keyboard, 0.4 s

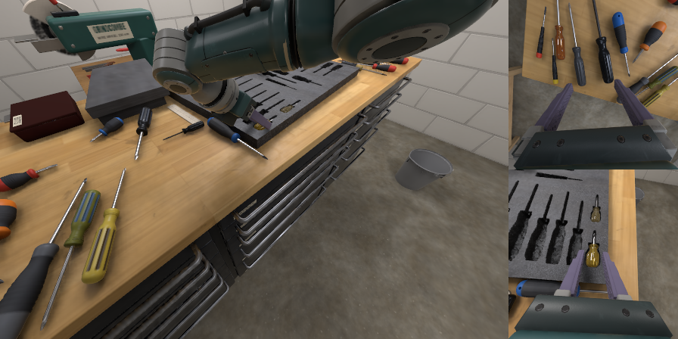R 14 238 364, 48 71 52, 74 -1 -68, 34. L -414 159 -68, -3 100 8, 38 -6 92, 80. Camera 283, 0 76 66, 100 0 0

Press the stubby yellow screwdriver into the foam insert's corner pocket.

R> d2 r14 w2 x25
